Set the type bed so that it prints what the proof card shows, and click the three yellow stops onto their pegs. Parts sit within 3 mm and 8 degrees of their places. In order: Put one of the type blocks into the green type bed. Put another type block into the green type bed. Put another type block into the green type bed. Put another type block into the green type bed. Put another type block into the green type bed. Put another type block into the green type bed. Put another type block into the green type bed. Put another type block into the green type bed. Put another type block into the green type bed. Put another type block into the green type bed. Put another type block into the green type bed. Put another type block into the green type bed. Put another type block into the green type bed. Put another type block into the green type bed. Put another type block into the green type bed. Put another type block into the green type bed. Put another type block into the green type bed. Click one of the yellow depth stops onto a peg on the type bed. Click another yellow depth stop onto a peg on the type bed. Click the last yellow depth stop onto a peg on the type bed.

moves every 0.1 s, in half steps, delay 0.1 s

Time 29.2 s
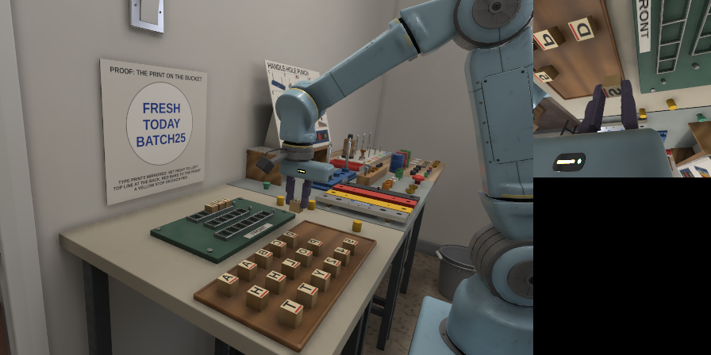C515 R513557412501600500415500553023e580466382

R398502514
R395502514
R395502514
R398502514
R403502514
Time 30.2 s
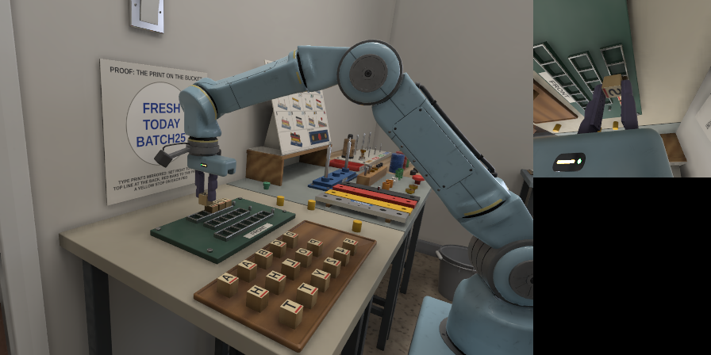C515 R466560418501600501416500555023e541490390

R500510500
hold
R500502500
hold
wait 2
R501508502500498500500
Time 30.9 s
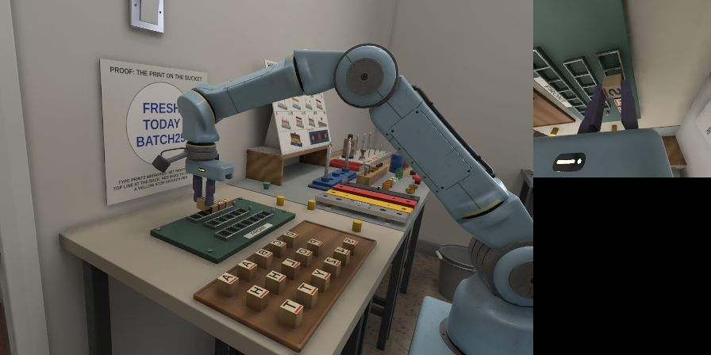C515 R466562418500600501416500555023e540491391

R501516502
R500520500
R502518499
R500516500
R500512500
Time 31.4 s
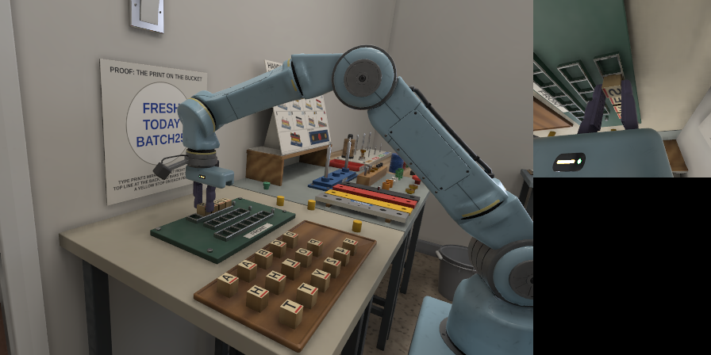C515 R466566418500600501416500554023e539492391

R500508500
Re502502509
hold
hold
R500500500500500500512
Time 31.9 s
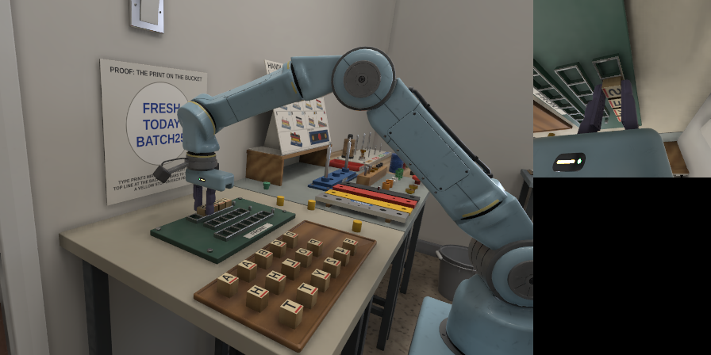C515 R466567418500600501416500554023e539492392

hold
hold
hold
hold
R498496501
R497490503
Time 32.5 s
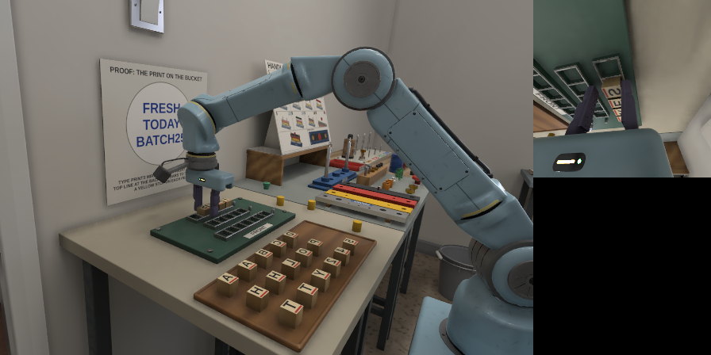C515 R466567418500600501416500554035e539492392

R497478500
R504468492
R519468469
R536474442
R548484422
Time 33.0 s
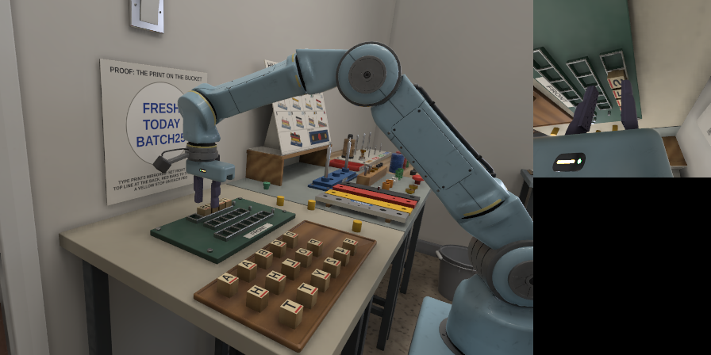C515 R466562417500600501416500554035e542490390

R554494412
R556498408
R556498408
R558498406
R558500406
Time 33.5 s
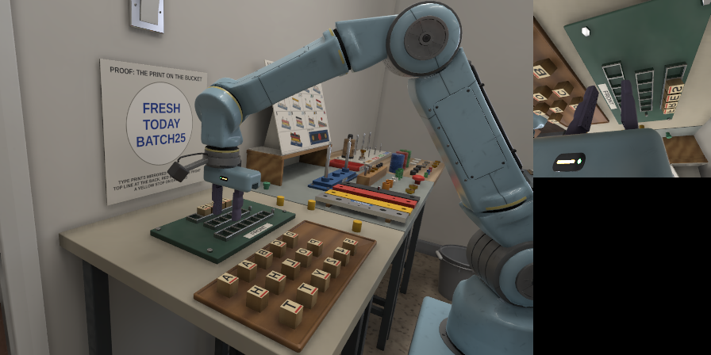C515 R481559393500600501416499554035e555477378

R558500406500498500500
R556500408
R553500413
R548502420
R541506436
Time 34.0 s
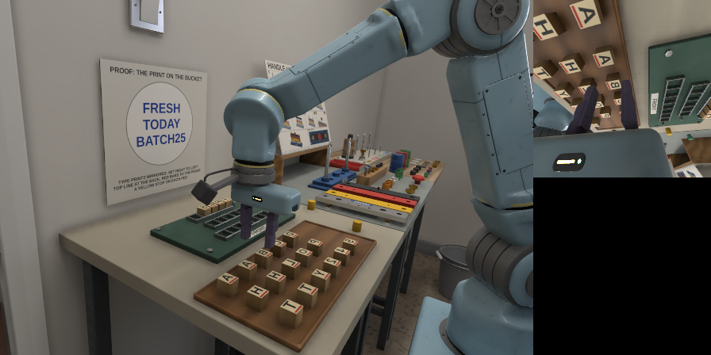C515 R495560370499600501415499553035e568470369

R529510453
R515514475
R505514491
R500512500
hold
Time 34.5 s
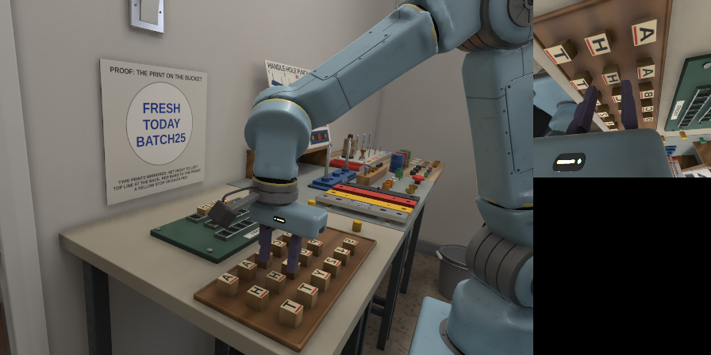C515 R503562357500600501415499553035e572469366

hold
R500502500
hold
hold
R502508499
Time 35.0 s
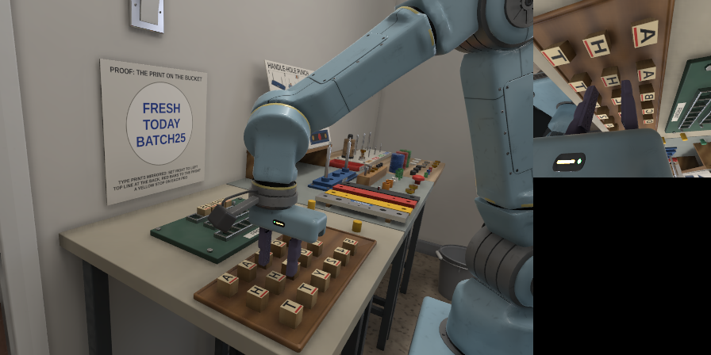C515 R503563357500600501415499553035e571469366

R503516497
R503522497
R503522497498500501500
R503518497
R502510499
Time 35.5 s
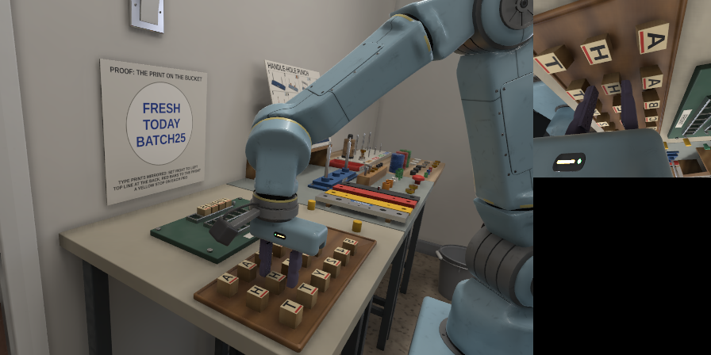C515 R504568357499600500415499553035e570470365

R500506500
R500502500
hold
R500500500500500500486
hold
